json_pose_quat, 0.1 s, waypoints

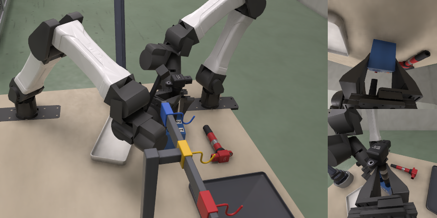R 274 111 191, -63 72 -28, 76 65 -1, 21. L 198 127 46, 60 -4 -80, 6 100 0, 60. Camera 980 -92 685, -78 20 -59, 19 98 7
{"right": {"position": [0.274, 0.111, 0.191], "rotation": [0.548, -0.335, -0.726, -0.246], "gripper": 0.021}, "left": {"position": [0.198, 0.127, 0.046], "rotation": [0.319, 0.027, 0.947, -0.009], "gripper": 0.060}}

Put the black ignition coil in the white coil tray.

{"right": {"position": [0.274, 0.111, 0.200], "rotation": [0.533, -0.343, -0.737, -0.235], "gripper": 0.012}, "left": {"position": [0.198, 0.126, 0.046], "rotation": [0.319, 0.027, 0.947, -0.010], "gripper": 0.049}}
